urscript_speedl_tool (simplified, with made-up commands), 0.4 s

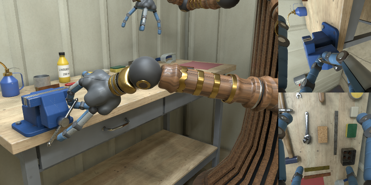R 14 48 1556, -21 98 -4, -4 4 100, 195, tips 0 -110 179, 109 0 179, 0 109 179, -109 0 179. L -207 245 744, -78 42 47, 61 69 38, 0, tips 0 4 177, 124 0 174, 1 -8 178, -116 0 177. Camera 334, -1 28 96, 100 3 0

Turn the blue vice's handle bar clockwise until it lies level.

right: speedl(in_tool([0.000, 0.000, 0.000, 0.00, 0.00, 0.00]), a=5)
right: rq_move(0)
right: set_thumb([0.000, 0.000, 0.000])
right: set_index([0.000, 0.000, 0.000])
right: set_middle([0.000, 0.000, 0.000])
right: set_ring([0.000, 0.000, 0.000])
left: speedl(in_tool([-0.007, 0.051, 0.017, 0.17, 0.02, 0.41]), a=5)
left: rq_move(255)
left: set_thumb([0.003, 0.002, 0.001])
left: set_index([0.000, 0.000, 0.000])
left: set_middle([-0.003, 0.004, 0.000])
left: set_ring([0.000, 0.000, 0.000])
